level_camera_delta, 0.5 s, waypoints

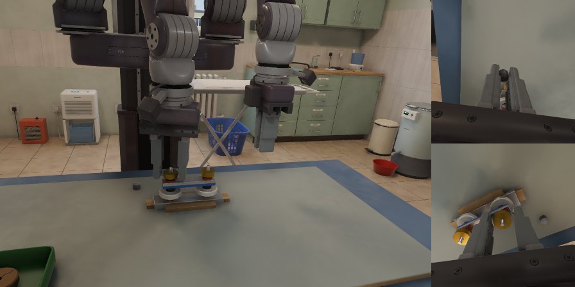R -67 230 480, -1 100 0, -100 -1 2, 33. L 109 197 558, 0 100 0, 27 -1 -96, 14. Base. Camera 308, 2 34 94, 100 -6 0

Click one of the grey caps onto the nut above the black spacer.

R501500500499569500467 L500500500500500500486 B500500500
